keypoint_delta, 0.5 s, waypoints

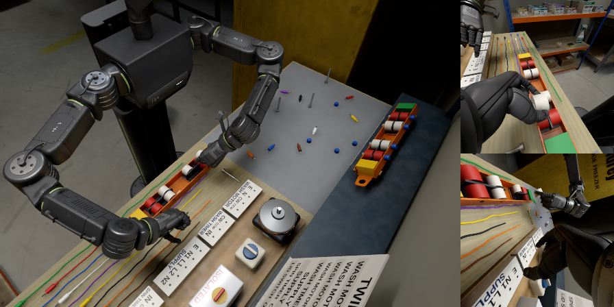R -126 777 330, 47 88 -7, 40 -14 90, 31, tips 13 10 105, 13 69 106, 5 37 62, -8 33 55, -18 32 50. L -90 787 596, -40 79 47, 62 -15 77, 19, tips 13 -18 104, 13 -60 105, 5 -37 53, -9 -35 47, -18 -35 43. Base. Camera 1748, 1 79 61, 100 -1 0

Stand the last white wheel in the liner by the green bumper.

R500500500t500499500i500500500m500500500r500500499l500500500 L478541462476490498494484521t502481495i503520494m500500500r500500500l500500500 B500500500
